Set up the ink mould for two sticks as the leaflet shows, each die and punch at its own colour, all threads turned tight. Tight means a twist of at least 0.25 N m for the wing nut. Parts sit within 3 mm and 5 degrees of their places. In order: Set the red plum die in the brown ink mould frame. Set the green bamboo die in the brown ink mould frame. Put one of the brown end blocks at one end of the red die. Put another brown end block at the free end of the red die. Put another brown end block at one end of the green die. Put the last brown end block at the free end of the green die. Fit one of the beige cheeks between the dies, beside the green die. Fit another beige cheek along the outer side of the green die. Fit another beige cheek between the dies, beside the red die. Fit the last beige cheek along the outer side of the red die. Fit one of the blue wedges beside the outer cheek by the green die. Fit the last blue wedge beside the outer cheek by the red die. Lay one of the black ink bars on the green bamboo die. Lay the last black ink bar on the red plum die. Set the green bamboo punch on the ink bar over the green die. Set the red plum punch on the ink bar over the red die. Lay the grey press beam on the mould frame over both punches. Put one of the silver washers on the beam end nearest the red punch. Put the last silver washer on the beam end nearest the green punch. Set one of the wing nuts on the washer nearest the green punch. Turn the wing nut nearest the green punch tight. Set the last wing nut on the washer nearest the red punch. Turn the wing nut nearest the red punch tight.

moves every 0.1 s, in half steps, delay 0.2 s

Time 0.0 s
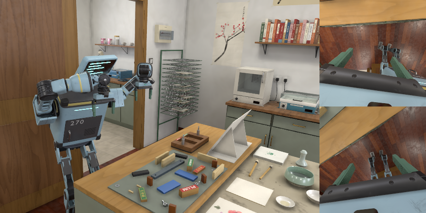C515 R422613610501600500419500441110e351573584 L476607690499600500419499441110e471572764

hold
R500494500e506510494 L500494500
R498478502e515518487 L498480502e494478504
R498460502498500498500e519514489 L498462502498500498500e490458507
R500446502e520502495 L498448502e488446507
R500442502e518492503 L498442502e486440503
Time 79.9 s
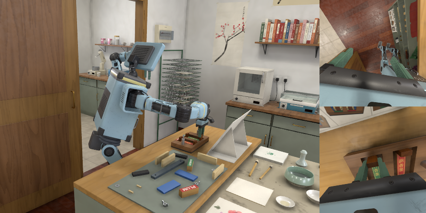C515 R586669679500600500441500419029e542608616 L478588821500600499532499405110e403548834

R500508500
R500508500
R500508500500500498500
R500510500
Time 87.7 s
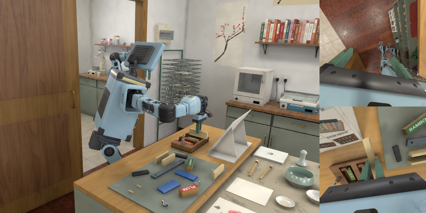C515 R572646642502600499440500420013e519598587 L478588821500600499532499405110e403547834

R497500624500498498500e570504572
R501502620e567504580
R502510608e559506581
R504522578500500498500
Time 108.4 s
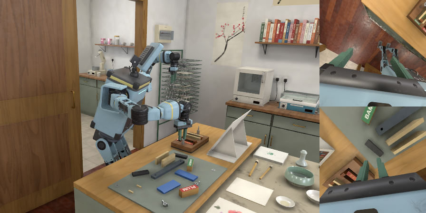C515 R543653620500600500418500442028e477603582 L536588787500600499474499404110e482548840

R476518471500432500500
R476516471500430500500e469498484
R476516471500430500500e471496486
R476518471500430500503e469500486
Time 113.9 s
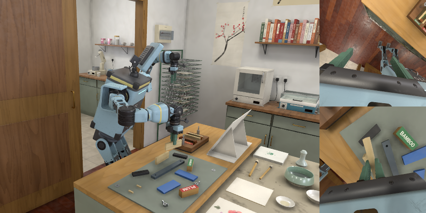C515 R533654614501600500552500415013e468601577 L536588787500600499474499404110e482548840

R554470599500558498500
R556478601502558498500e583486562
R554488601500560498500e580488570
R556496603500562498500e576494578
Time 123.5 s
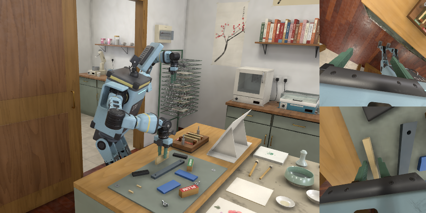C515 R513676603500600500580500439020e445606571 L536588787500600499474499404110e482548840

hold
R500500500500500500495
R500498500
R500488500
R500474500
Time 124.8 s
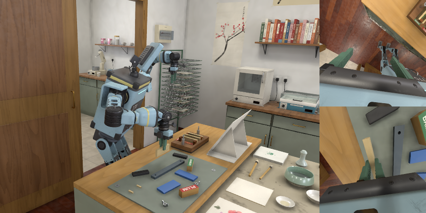C515 R513663603500600500580500439013e444602571 L536588787500600499474499404110e482548840

R502498502500502500500
R509492510500508500500
R517484523500516500500
R532474544500532500500
R548464565500548500500e571492514
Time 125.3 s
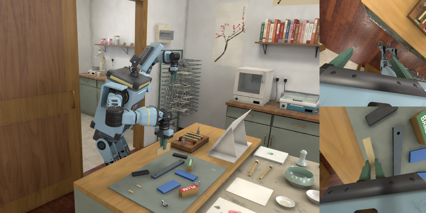C515 R515661606500600500576500435013e447602571 L536588787500600499474499404110e482548840

R558460579502560498500e585488523
R563460587502566498500
R567460588500566498500
R565464589500566498500
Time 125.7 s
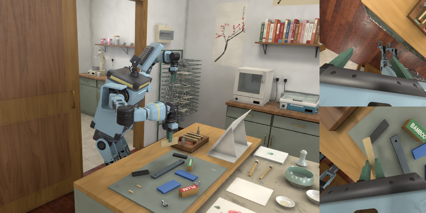C515 R527653622502600501542500409013e465601576 L536588787500600499474499404110e482548840

R565470591502568496500
R565478591502570496500e587486561
R567488590500570498500e588486571
R565496589500568498500e580494578
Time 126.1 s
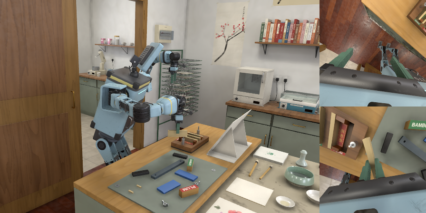C515 R542646642503600500492500400013e485599588 L536588787500600500474499404110e482548840

R559506581500562498500e566500572
R550514565500552498500
R532530542500534498500
R517540521500518498500
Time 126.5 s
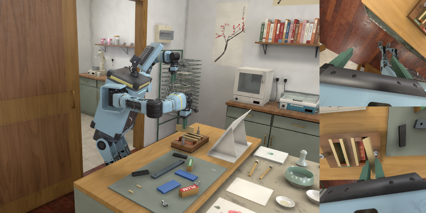C515 R555647659503600498448499415013e501598604 L536589787500600499474499404110e482548840

R504550508
R500550502
R498550500
R500546500
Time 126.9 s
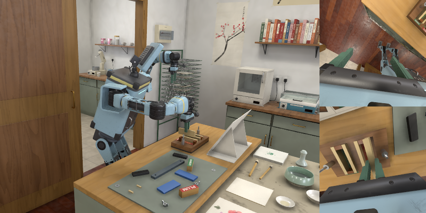C515 R557657662504600497441500419013e503604607 L536588787500600499474499404110e482548840

R500534500
R500522500
hold
R500502500
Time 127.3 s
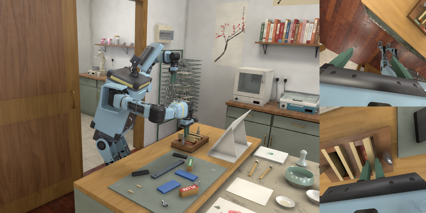C515 R557665662504600497441500419013e502608608 L536588787500600499474499404110e482548840

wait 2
R500502500
R500506500
R500508500
R500508500
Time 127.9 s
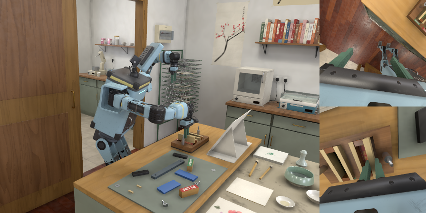C515 R557666662504600497441500419013e502608608 L536588787500600499474499404110e482548840

R500506500
R498504500
R498504500
R496504502
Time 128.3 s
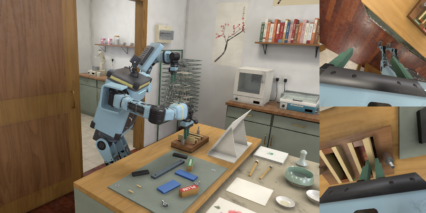C515 R557667662504600497442500419013e502609608 L536588787500600499474499404110e482548840

hold
hold
R500502500
R500506502
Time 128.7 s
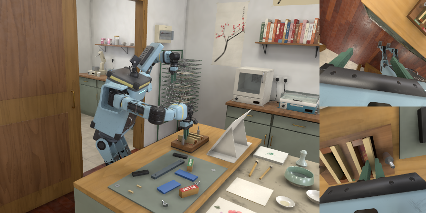C515 R556668662504600497441500419013e502610608 L536588787500600499474499404110e482548840

R502508502502500502500
R502508500504500504500
R502508500502500504500e502498502
R502510498502500504500
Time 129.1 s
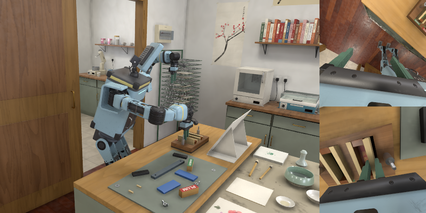C515 R557670662502600499442500419013e502611608 L536588787500600499474499404110e482548840

R502510500
R500510500
R500510500
R500510500
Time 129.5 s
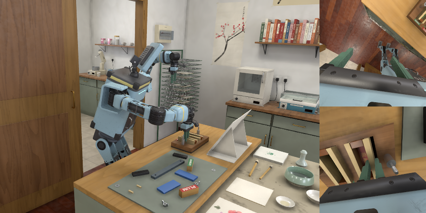C515 R557672662501600500442500419013e502611609 L536588787500600499474499404110e482548840

R500508502
R502504504
R502502504
R502502502
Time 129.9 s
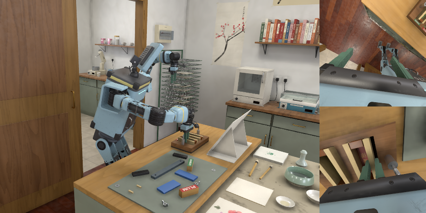C515 R557674663501600500442500419013e503612609 L536588787500600499474499404110e482548840

hold
hold
hold
R500500500500500500510
R500500500500500500507
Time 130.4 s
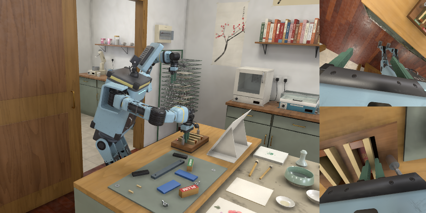C515 R558674663501600500442500419013e503612610 L536588787500600499474499404110e482548840

hold
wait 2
R500498500
R500486500
R500468500
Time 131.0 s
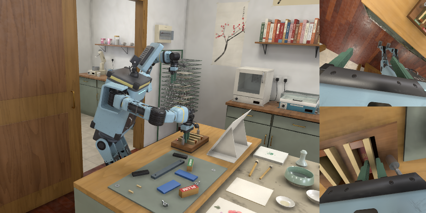C515 R558674663501600500442500419020e503612610 L536588787500600499474499404110e482548840

R500446496
R500424492
R499420474498500500514e493454482
R495436448e480460467
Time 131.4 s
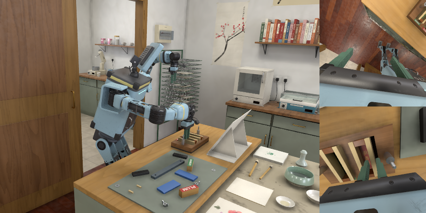C515 R557662662501600500441500419020e503607608 L536588787500600499474499404110e482548840

R491462416500502500530e463478448
R488486392e450494437
R487496379500500502522e444498437
R487502377500500502500e443498443
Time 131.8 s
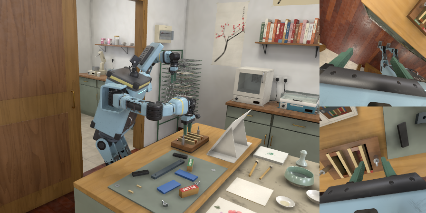C515 R556653645501600499441500419054e495601598 L536589787500600499474499404110e482548840

R489508378500502500500e443500449
R489516378e446504457
R487522379e450506463
R487522379500502500500e454506468
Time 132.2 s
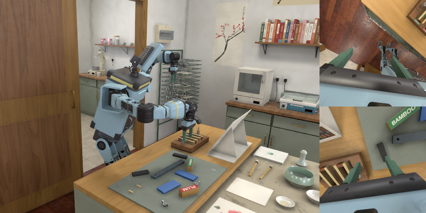C515 R553655618500600500440500420070e483602586 L536588787500600499474499404110e482548840

R487528381e461508476
R489526380e467506482
R487526381500502500500e473506485
R487528381e479508489
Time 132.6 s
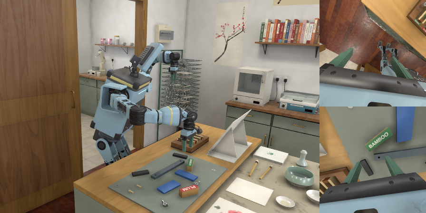C515 R550660592500600500440500420070e474603581 L536588787500600499474499404110e482548840

R488528386
R490532398
R494538422
R495548454
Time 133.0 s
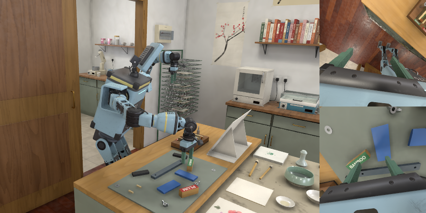C515 R547666567500600501439501421070e471605579 L536588787500600499474499404110e482548840

R499544480
R500534494
R500518500
R500508502
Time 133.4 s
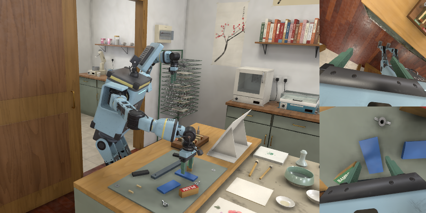C515 R546675560500600500439500421070e473609581 L536588787500600499474499404110e482548840

hold
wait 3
R502500500
hold
hold
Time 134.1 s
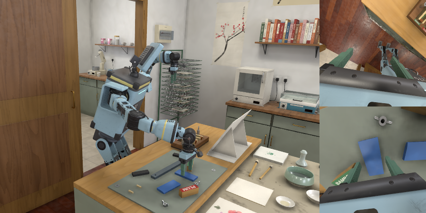C515 R546677560500600500439500421070e473610581 L536588787500600499474499404110e482548840

hold
R492500506
R481500515
R469502522500502500500
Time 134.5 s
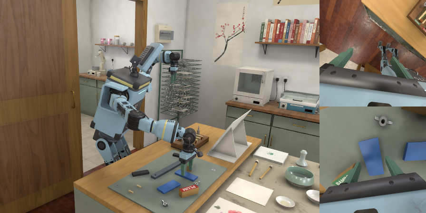C515 R546677561500600500439500421070e472610581 L536588787500600499474499404110e482548840

R461504528
R467514524e467496484
R479522515
R490524509
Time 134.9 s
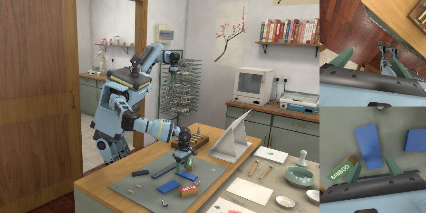C515 R539678566500600500438500421070e464609577 L536588787500600499474499404110e482548840

R496520502
R500510500
hold
hold
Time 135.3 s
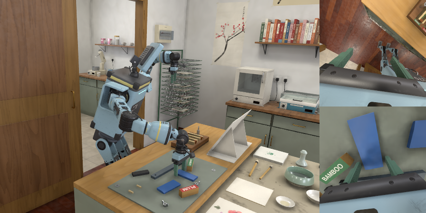C515 R538682567500600500438500421070e463611576 L536588787500600499474499404110e482548840

R500500500500500500478
hold
hold
hold
hold
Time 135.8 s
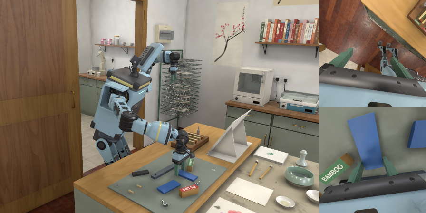C515 R538682567500600500438500421053e463611576 L536588787500600499474499404110e482548840

hold
R500500500500500500492
hold
R500494500
R500482500
R502464500
R502448500
R500446498
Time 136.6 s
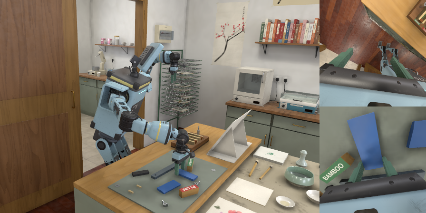C515 R538679567500600500438500421053e463609576 L536588787500600499474499404110e482548840

R498458498
R500476500
hold
hold
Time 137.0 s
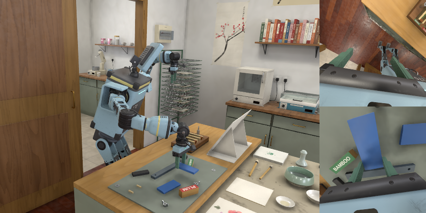C515 R538669567501600500438500421053e462606575 L536588787500600499474499404110e482548840

hold
hold
L500500502498498500500
L502502508496496498500
L505506512492494498500
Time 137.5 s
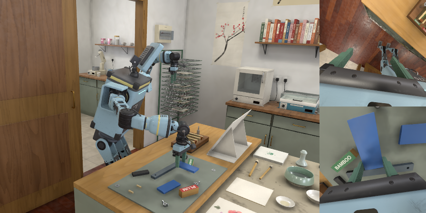C515 R538669567500600500438500421053e462606575 L536588787500600498475498403110e482548840

L505508516490490499500
L507508518486488499500e491530523
L509512520484486499500e491538527
L511518519482486499500e494548528
